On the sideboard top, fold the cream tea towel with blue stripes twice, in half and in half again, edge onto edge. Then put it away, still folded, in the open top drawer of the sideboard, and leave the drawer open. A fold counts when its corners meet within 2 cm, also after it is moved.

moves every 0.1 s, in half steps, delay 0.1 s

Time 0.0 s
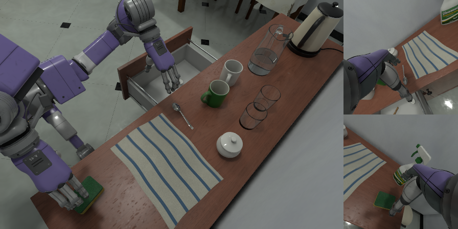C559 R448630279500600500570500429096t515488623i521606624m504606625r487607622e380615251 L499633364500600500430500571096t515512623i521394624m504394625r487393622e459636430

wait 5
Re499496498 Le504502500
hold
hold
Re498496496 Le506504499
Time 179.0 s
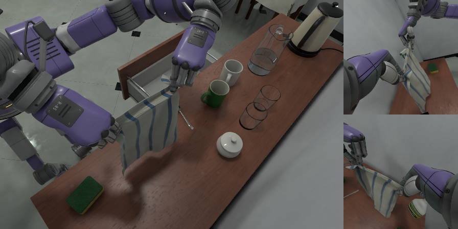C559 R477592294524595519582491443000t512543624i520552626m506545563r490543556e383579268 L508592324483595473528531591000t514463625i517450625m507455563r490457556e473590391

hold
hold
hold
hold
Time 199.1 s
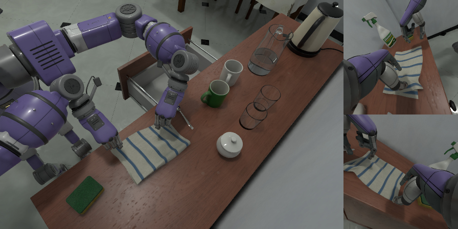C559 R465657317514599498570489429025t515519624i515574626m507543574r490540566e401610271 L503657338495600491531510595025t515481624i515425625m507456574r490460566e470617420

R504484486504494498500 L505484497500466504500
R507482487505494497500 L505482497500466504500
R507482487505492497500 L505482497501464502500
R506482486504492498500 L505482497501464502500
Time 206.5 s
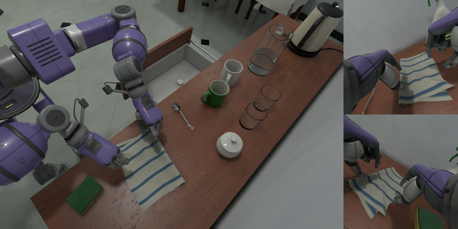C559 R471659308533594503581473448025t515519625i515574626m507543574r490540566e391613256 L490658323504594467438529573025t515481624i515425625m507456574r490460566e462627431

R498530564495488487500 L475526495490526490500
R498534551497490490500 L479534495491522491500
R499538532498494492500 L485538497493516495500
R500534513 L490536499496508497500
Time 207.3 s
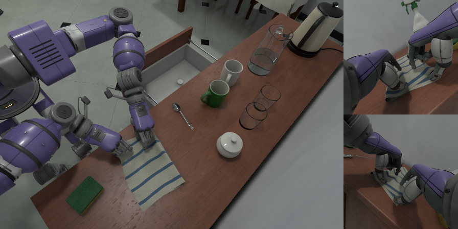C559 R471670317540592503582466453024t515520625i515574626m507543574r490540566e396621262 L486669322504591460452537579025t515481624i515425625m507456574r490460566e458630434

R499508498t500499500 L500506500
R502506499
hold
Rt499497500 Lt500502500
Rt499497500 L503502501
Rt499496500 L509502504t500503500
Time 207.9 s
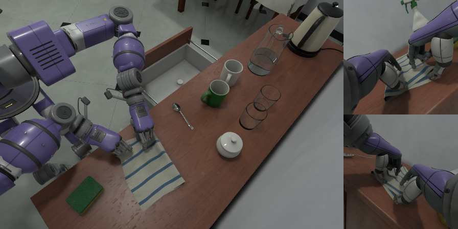C559 R471670317539592503582466453023t515521624i515574626m507543574r490540566e396621262 L486669322504592460452537580024t515479624i515425625m507456574r490460566e458630434

L518502508
L522502511
L522502511
Rt498496501 L522502511
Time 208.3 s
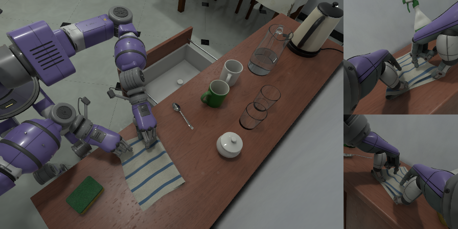C559 R471670317539592503582466453023t516521624i515574626m507543574r490540566e396621262 L489669323504592460452537580024t517480624i515425625m507456574r490460566e457631435

Rt498495501 L522502511t498503500
hold
L506502503t497503501
hold
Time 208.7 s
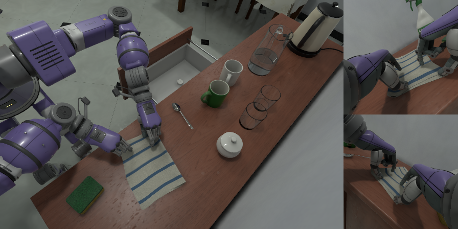C559 R471670317540592503582466453023t515521624i515574626m507543574r490540566e396621262 L492669325504592460452537580025t517480624i515425625m507456574r490460566e457631435

Rt498494501 Lt496503501
hold
Rt498494500
Lt496503500
R502498499t498493500 L503496501t495503500
R501486497 L503484501
R501462493501504502500 L506462499504498503500
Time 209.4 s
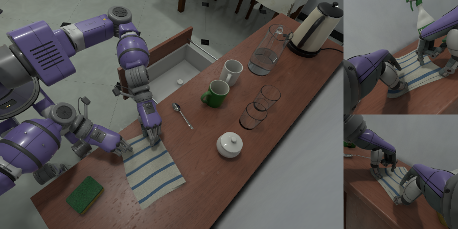C559 R471669317539592503582467453028t514516625i515574626m507543574r490540566e396620262 L492668325504592460452537580027t512483625i515425625m507456574r490460566e457631435

R500444484503508505500t500501500 L510444497508498507500t501499499
R500452466508518511500t501504500 L515452494512500509500t503498499
R503468451513526516500t501505500 L520470491516500512500
R504480444514530517500 L525482491519498515500t502499500
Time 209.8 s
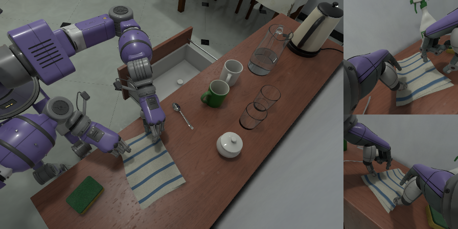C559 R471660311533594504578475442026t514517625i515574626m507543574r490540566e394615260 L495659324499595468449527582026t514481624i515425625m507456574r490460566e461627431

R503484442514530517500 L525486491520496516500
R502486444512530518500 L525488491520496516500
R503488451511526517500 L523488492517498516500
R502492470507516510500 L515492494510500510500
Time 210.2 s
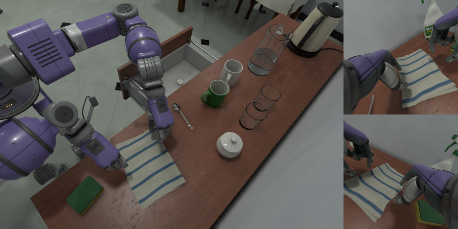C559 R471657299521597508565492424025t515519625i515574626m507543574r490540566e393613259 L500656323486597482445508583025t515481624i515425625m507456574r490460566e468619423

L504498498504500503500
hold
hold
hold
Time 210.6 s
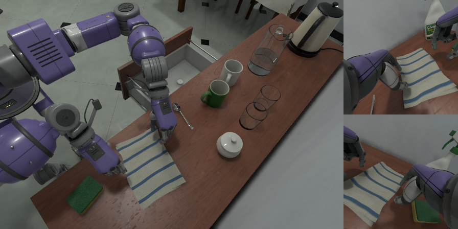C559 R471656298521597508564493424025t515519625i515574626m507543574r490540566e392613258 L500656323486598483445507583025t515481624i515425625m507456574r490460566e468618422

R517510511495494496500t500498500i500502500 L505510493495500496500t500504500i500497500
R534518525491486491500t500492500i500508500 L507518487490500490500t500505500i500495500
R543526534487482489500t500490500i500510500 L506526486489500488500
R540528528489482488500 L506528486489502488500
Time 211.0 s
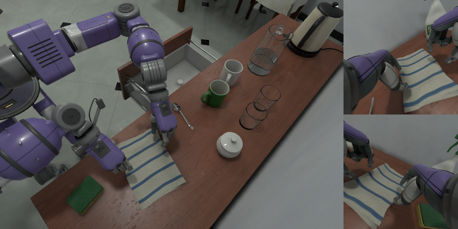C559 R477660302525597504569485429034t515513625i515581626m506543574r490540566e396615262 L501659321492597478446514583031t515485624i515421625m507456574r490460566e468619423

R529534521493488490500 L503536489491502491500
R516540512495492496500e507534505 L503542494494500494500
R506538503e502540499 L502538499
R503530501e502536499 L499530498
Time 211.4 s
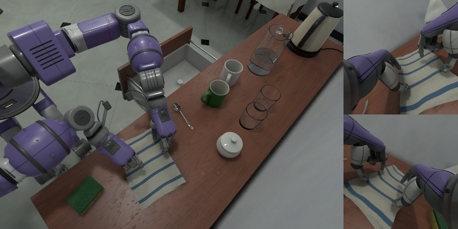C559 R481667305528596502573480435040t514509625i515584626m506543574r490540566e398621264 L502667319496596474447520582032t515485624i515421625m507456574r490460566e468621423

R500520500 L500524500
R498516501 L500518500
R500508500 L500508500
Rt501500500
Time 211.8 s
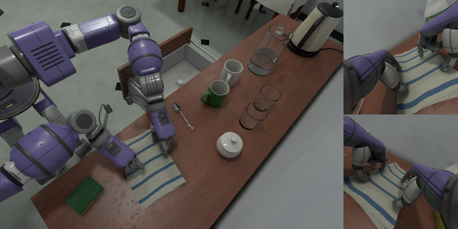C559 R481670305529596502573480435039t515509625i515584626m506543574r490540566e398624264 L502670319496596474447520582032t515485624i515421625m507456574r490460566e468621423

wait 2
R502506499499500498500
L502504499t501501501
hold
Le500494500
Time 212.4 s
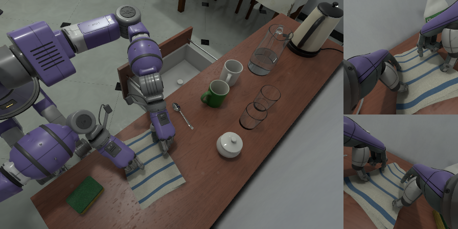C559 R481670305529596503573480435040t515509624i515584626m506543574r490540566e398624264 L502670319496596474447520582032t514486624i515421625m507456574r490460566e468621422

hold
R499506503e500502500 L497506504498500501500t501501500e496490505
R490506515497498499500e504506503 L487504518497500499500
R482506526495496498500 L476504531494498497500t502502500
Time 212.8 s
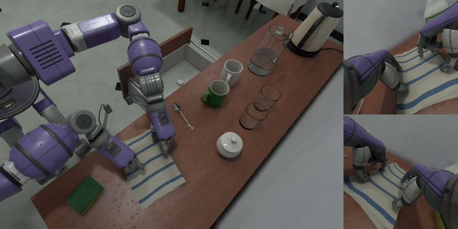C559 R481670305529596502573479435038t515510624i515584626m506543574r490540566e398624264 L502670319496596473447521582031t515484625i515420625m507456574r490460566e467621424

R477504533495494498500 L470502541494498497500t501503500
R478504535495494498500t500495500 L469502544494498497500
R480504534494494497500t499494500e505516509 L470502541494498497500t500505500
R478504535494494497500t499493500e506528511 L468502542493498495500t499506500e443568542
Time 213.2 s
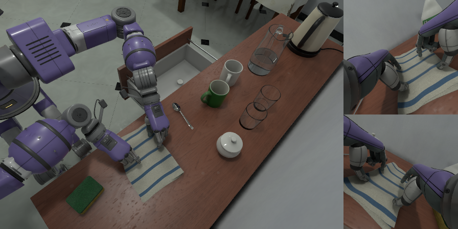C559 R477670311530595500575476439035t516514624i515584626m506543574r490540566e399624265 L496670327499595469447526580030t516483624i515420625m507456574r490460566e458632434

R477504533495494498500t499493500e505522509 L470502541494500497500
R477504533495494498500t499493500 L469502539494500497500t499506500
R480504531495494498500t499492500 L471502538494500497500
R483502527495496498500t500492500 L475500534495500498500t498506500
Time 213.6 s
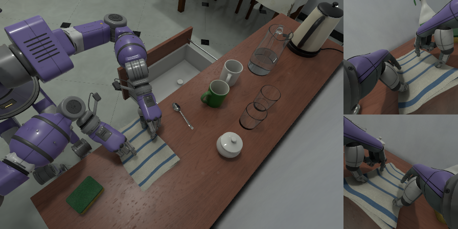C559 R472669318532595498577472443037t515512624i515584626m506543574r490540566e400627267 L490669335503593464447532579032t516485624i515420625m507456574r490460566e446645441

R489496517t500492500 L485494519497500499500
R493486508499498498500t500492500 L492484511
R485472510498496496500 L491470516495502496500
R470466521496494493500t500501500 L482464530490506494500t500497500
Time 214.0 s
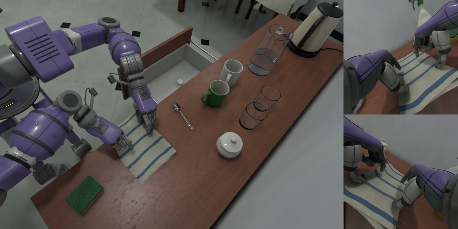C559 R470667321533594497578470445044t515504624i515584626m506543574r490540566e401625268 L487667339503592462447534578037t514490624i515420625m507456574r490460566e440649443

R454476532493490488500t500505500 L472476549481510490500
R447490536492488481500 L467490561477512487500t500496500e393578508
R446500534492488481500 L467498561477512487500e393586492
R456502528494490485500t500502500 L473500546481512490500e418568483
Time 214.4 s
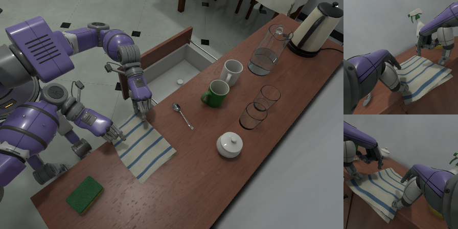C559 R459663328545589495578458454040t515508624i515584626m506543574r490540566e401623269 L480662351508585448457550575033t514487624i515420625m507456574r490460566e421663444

R475502518 L485500526488508495500
R492500507 L496500509496504497500
hold
hold
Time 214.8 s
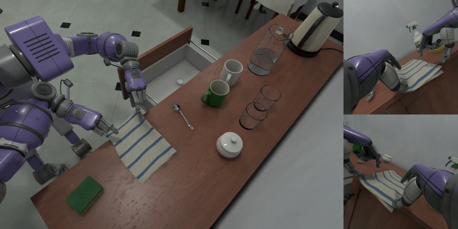C559 R456663330548588495578455456039t515509624i515584626m506543574r490540566e402623270 L478662354509582443461556574033t514486624i515420625m507456574r490460566e415667443

R504500495
R525500480503502505500
R548498463506506511500
R562496451509508516500
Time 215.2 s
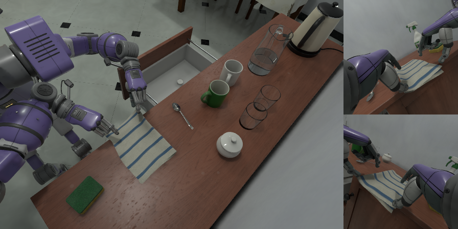C559 R460663328546589496578458455039t515509624i515584626m506543574r490540566e400623267 L478662354509582443461555574033t514486624i515420625m507456574r490460566e415667443

R565496447509508516500
R561504449508506514500
R551512456506504511500
R534522470503502505500
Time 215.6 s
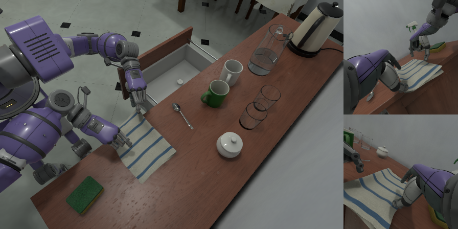C559 R472664317535594499580469448039t515509624i515584626m506543574r490540566e398622264 L478662354509582443461555574033t514486624i515420625m507456574r490460566e415667443

R518530483
R507530492
R503522496
R502512499
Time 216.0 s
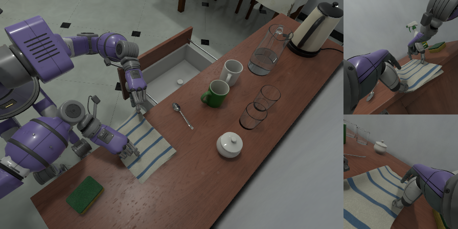C559 R476669314534594499580471448039t515509624i515584626m506543574r490540566e398625264 L478662354509582443461555574033t514486624i515420625m507456574r490460566e415667443

hold
R504506495
R508506493
R510506490
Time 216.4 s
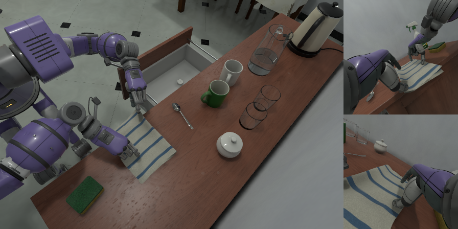C559 R476669313534594500580471448039t515509624i515584626m506543574r490540566e398625264 L478662354509582443461555574033t514486624i515420625m507456574r490460566e415667443

R509506491
R507506492
R503504496
R501496497
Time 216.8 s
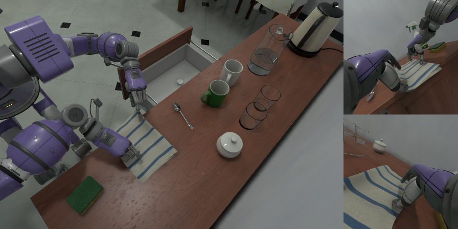C559 R478669312534594500580471448039t516509624i515584626m506543574r490540566e398625263 L478662354509582443461555574033t514486624i515420625m507456574r490460566e415667443

R496486502
R480474518497500495500t498500500
R457468539495496491500t499500500e503492505
R435480560492494486500t500499500
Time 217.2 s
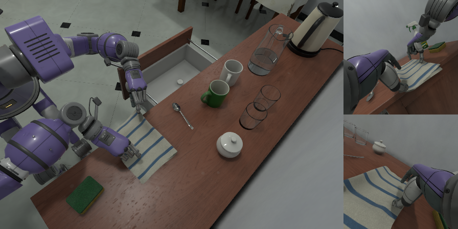C559 R475666314536593499580469448039t514509624i515584626m506543574r490540566e398623264 L478662354509582443461555574033t514486624i515420625m507456574r490460566e415667443

R421494568491492484500t501500500
R425500563491492484500
R440500553493494488500
R467502531496496493500
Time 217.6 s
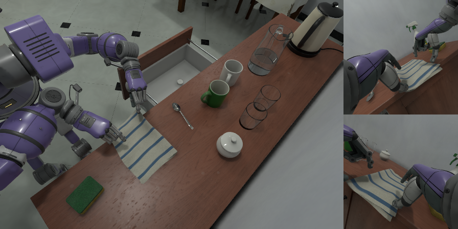C559 R460663327546589496578457455039t515509624i515584626m506543574r490540566e401623268 L478662354509582443461555574033t514486624i515420625m507456574r490460566e415667443

R488502511
hold
hold
hold
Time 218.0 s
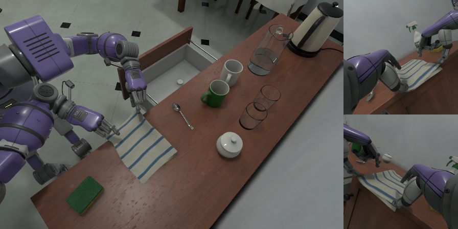C559 R458664330548588495578455456039t515509624i515584626m506543574r490540566e401623269 L478662354509582443461555574033t514486624i515420625m507456574r490460566e415667443

R502504499501502497500t500494500i500506500e501518502 L497508499t500501500i500499500
R503510496503504494500t500488500i500512500e500530500 L496514500
R503514496503506494500t500488500i500512500e500534500 L496516500
R504512495503506494500e498530501 L496514500
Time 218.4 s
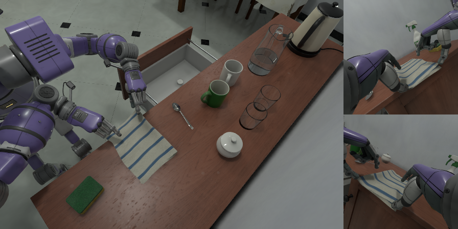C559 R458665329550586496575454453055t515499624i515595626m506543574r490540566e401628269 L478664354509582443461555574034t514487624i515420625m507456574r490460566e414668442

R504512495503506494500e499518503 L496516500
R502516495503506494500e501506502 L497518499
R503524496e504498507 L499524498
R502530499501502497500e506490506 L499528498
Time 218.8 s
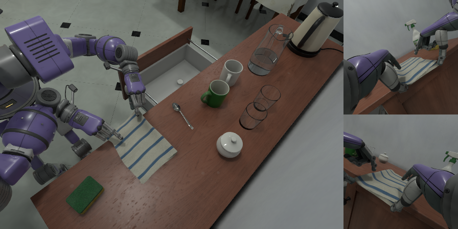C559 R459669328554584495572452450059t515496624i515598626m506543574r490540566e402630270 L477668354509582443461555574034t514487624i515420625m507456574r490460566e411669442

R502532499e507486508 L500528500
R500532500e506488506 L500528500
R504526498e505490509 L504524495
R506518494e502492504 L506518490
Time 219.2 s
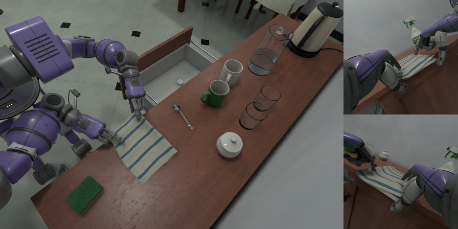C559 R459675328554584495571451449059t515496624i515598626m506543574r490540566e403628271 L477674353509582443461555574034t514487624i515420625m507456574r490460566e409671441

R510510493e499494498 L511510487
R511504492 L514504483
R513500491 L515500481
R513500491 L513498482
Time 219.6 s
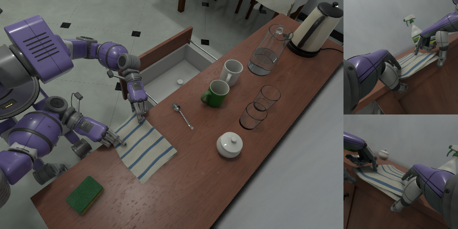C559 R462676327554584495571451449059t515496624i515598626m506543574r490540566e402627271 L480675350509582443461555574034t514487624i515420625m507456574r490460566e413671440

R508500493 L508498489
L503500496
hold
hold
R500492500 L502494499
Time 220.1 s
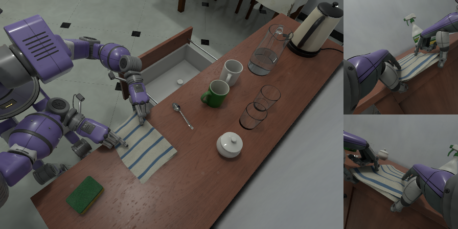C559 R463676326554584495571451449059t515496624i515598626m506543574r490540566e402627270 L481675349509582443461555574034t514487624i515420625m507456574r490460566e415671440

R502484499e496502493 L504490498
R504478498e495506491 L504486498
R504480498e495508491 L503486496
R503480496e494508494 L503484496
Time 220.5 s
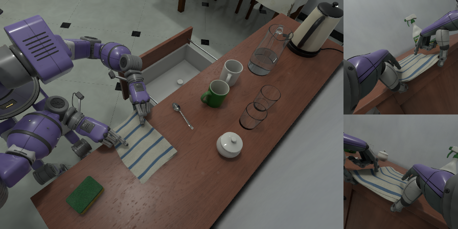C559 R463672325554584495571451449059t515496624i515598626m506543574r490540566e401628269 L482672348509582443461555574034t514487624i515420625m507456574r490460566e417671440

R503482496e494508494 L503484496
R504482495e494504489 L503486496
R508482493e494502489 L503488496
R509482491e493506492 L505488497
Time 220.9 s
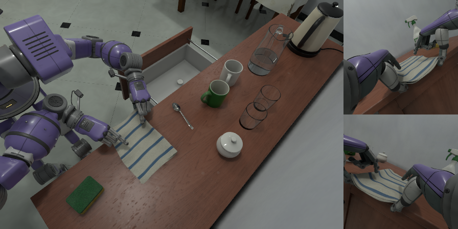C559 R464669324554584496571451449059t515496624i515598626m506543574r490540566e400629267 L482670347509582443461555574034t514487624i515420625m507456574r490460566e420670440

R509484491e493506492 L506488494
R509486491e494508494 L506488494
R510488490e494506494 L506490494
L504494495
